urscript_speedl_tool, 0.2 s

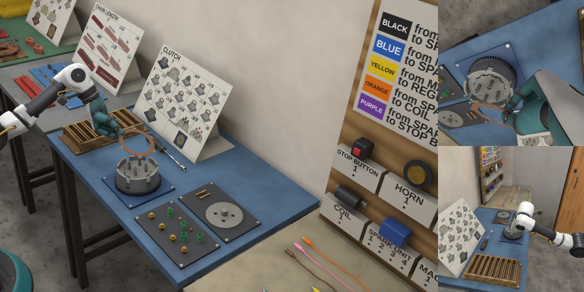R -253 828 1241, 89 32 -33, -28 95 15, 0, tips 16 39 124, 16 53 125, 7 45 63, -10 43 56, -22 42 51. Base. Camera 1852, 4 57 82, 100 -7 0

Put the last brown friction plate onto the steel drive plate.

speedl(in_tool([0.121, 0.004, 0.046, 0.50, -0.85, -0.32]), a=5)
rq_move(255)
set_thumb([0.000, 0.000, 0.000])
set_index([0.000, 0.000, 0.000])
set_middle([0.000, 0.000, 0.000])
set_ring([0.000, 0.000, 0.000])
set_little([0.000, 0.000, 0.000])
set_base([0.000, 0.000, 0.00])
